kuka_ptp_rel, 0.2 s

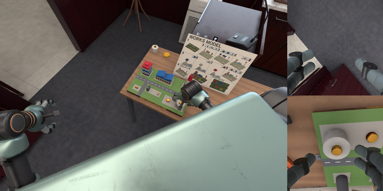R joints -23 25 113 11 -82 -28, 335 -377 94, 15 -18 -97, 78 63 0, 63, tips 0 -41 145, 12 39 147, -12 39 147. L joints -6 16 139 13 -105 3, 426 266 305, 46 0 -89, -88 16 -45, 66, tips 0 42 145, 12 -41 147, -12 -41 147. Torso joints 888. Base. Camera 111 -25 830, 43 -18 -89, -38 -92 0

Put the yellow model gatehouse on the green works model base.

R: PTP_REL {A1 -1.64, A2 7.67, A3 1.48, A4 7.39, A5 -0.81, A6 6.61}
R: GRIP(63.4)
L: PTP_REL {A1 0.01, A2 -0.22, A3 0.05, A4 -0.20, A5 -0.10, A6 -0.17}
L: GRIP(66.5)
